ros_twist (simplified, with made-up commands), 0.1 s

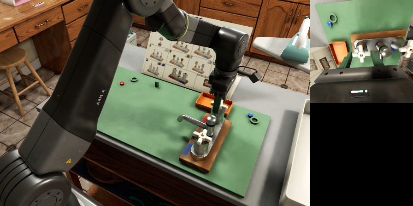R 628 -178 131, 0 -1 -100, -100 -7 0, 57. Base. Camera -39 -360 715, 63 41 -66, 55 -84 0

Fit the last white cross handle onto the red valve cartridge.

twist: {linear: {x: 0.002, y: 0.001, z: -0.019}, angular: {x: 0.00, y: 0.00, z: 0.00}}
gripper: {position: 0.047}
cmd_vel: {linear: {x: 0.000, y: 0.000}, angular: {z: 0.00}}
